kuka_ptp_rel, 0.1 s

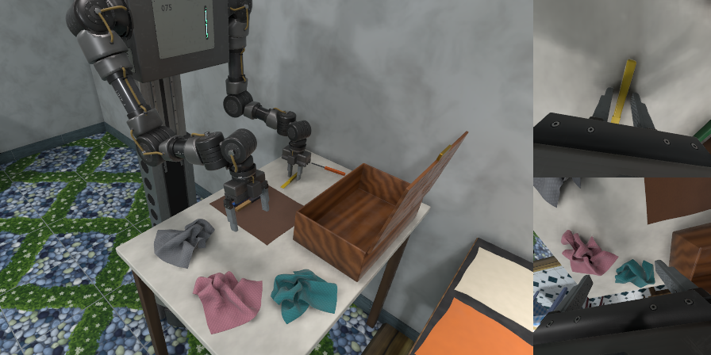R joints 25 -5 -8 88 -14 -102 23, 589 -159 194, 21 0 -98, 0 100 0, 110. L joints -2 -1 13 93 -24 -90 -70, 387 299 15, 0 0 -100, 99 17 0, 32. Torso joints 946. Base. Camera 1098 -664 822, -55 61 -57, 72 69 4

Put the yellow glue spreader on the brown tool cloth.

L: PTP_REL {A1 0.01, A2 0.03, A3 -0.07, A4 -0.05, A5 0.03, A6 0.02, A7 0.05}
L: GRIP(1.8)
